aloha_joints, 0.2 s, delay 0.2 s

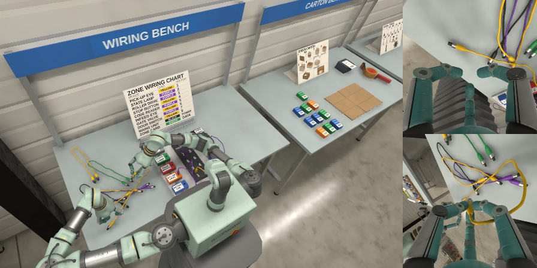R joints 73 2 -60 98 -137 104 9, 434 178 190, -1 57 -83, -69 -60 -40, 8, tips 0 -11 146, 10 7 146, -11 7 146. L joints 109 82 -112 130 -111 93 12, 331 348 106, 1 -18 -98, 99 -12 3, 30, tips 0 23 133, 20 -11 133, -20 -12 133. Torso joints 374. Base. Camera -242 334 1332, 49 -40 -77, -54 -84 9
[1.899, 1.430, -1.959, 2.277, -1.941, 1.615, 0.215, 0.21, 0.000, 0.023, 0.133, 0.020, -0.011, 0.133, -0.020, -0.012, 0.133, 1.266, 0.027, -1.046, 1.717, -2.384, 1.816, 0.163, 0.06, 0.000, -0.011, 0.146, 0.010, 0.007, 0.146, -0.011, 0.007, 0.146, 0.374, 0.000, 0.000, 0.000]

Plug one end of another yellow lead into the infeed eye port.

[1.874, 1.418, -2.092, 2.373, -2.203, 1.650, 0.469, 0.21, 0.000, 0.023, 0.133, 0.020, -0.012, 0.133, -0.020, -0.012, 0.133, 1.421, -0.124, -1.135, 1.513, -2.509, 2.144, 0.849, 0.00, 0.000, 0.006, 0.137, -0.008, -0.005, 0.133, 0.009, -0.005, 0.132, 0.374, 0.000, 0.000, 0.000]
